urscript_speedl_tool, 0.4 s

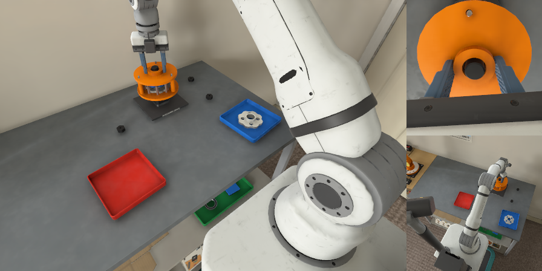R -166 394 706, 0 100 0, 99 0 13, 53. Base. Camera 541, 0 72 70, 100 0 0

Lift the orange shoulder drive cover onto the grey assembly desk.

speedl(in_tool([-0.009, 0.002, -0.098, 0.00, 0.00, 0.00]), a=5)
rq_move(156)
set_base([0.000, 0.000, 0.000])
